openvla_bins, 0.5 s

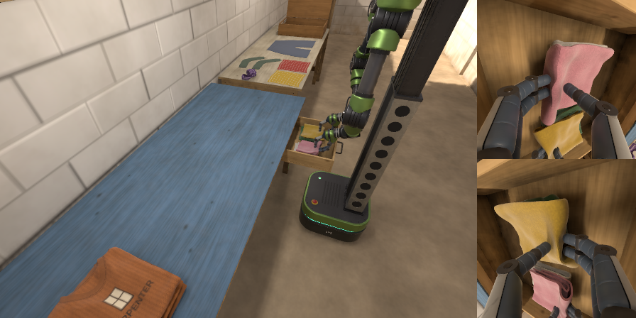R 585 -193 1687, -40 55 73, 83 55 4, 18, tips 0 -17 145, 12 18 146, -12 17 146. L 514 -74 1557, -40 56 73, -83 -55 -4, 19, tips 0 19 145, 12 -17 146, -12 -17 147. Base. Camera 1725, -2 -75 -67

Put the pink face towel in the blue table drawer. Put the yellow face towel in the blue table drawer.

129 124 125 127 129 127 87 128 126 128 128 130 128 128 130 128 129 124 125 128 129 127 87 128 131 128 128 126 128 128 126 128 128 128 128
